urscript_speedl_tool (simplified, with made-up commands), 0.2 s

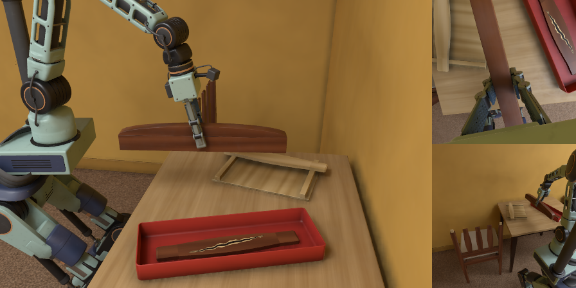R -47 437 953, 22 97 -2, -6 0 -100, 29. Base. Camera 1376, -1 43 90, 100 2 0

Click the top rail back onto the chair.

speedl(in_tool([-0.010, -0.278, -0.047, 0.16, 0.01, -0.64]), a=5)
rq_move(255)
set_base([0.000, 0.000, 0.00])
